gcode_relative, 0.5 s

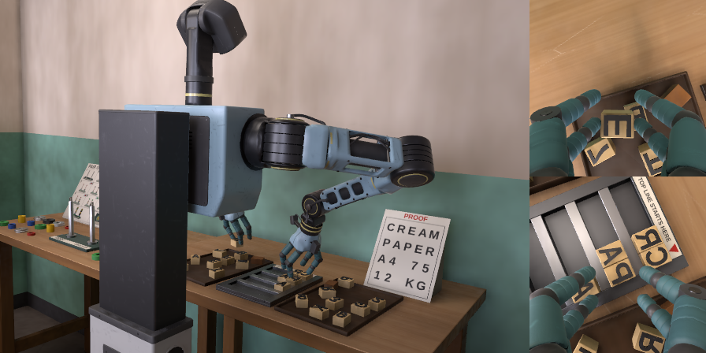R 385 -73 67, 17 36 -92, 92 -40 1, 47, tips 19 -32 131, 19 31 131, -19 31 131, -19 -31 131. L 518 248 76, 38 -13 -92, -35 -94 -1, 36, tips 19 26 131, 19 -26 131, -19 -27 132, -19 27 131. Base. Camera -718 -772 484, 79 60 -12, 60 -80 4

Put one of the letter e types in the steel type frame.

T1 G91 G1 X79.9 Y-56.0 Z-2.1 A0.8 B0.5 C-38.2 S47.0
T2 G91 G1 X-37.1 Y-154.3 Z0.6 A2.9 B-1.6 C-41.4 S36.0
T2 M100 (middle) 0.0 1.8 -0.8
T2 M100 (ring) 0.0 -1.2 0.5
